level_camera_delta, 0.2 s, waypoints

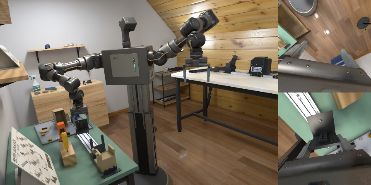R -451 529 1238, 0 100 0, -98 0 -19, 80. L 294 245 1040, 0 100 0, 95 0 -31, 110. Base. Camera 1527, -2 27 96, 100 9 0

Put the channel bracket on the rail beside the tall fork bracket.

R534521463500473500487 L500500500500500500500 B500500500
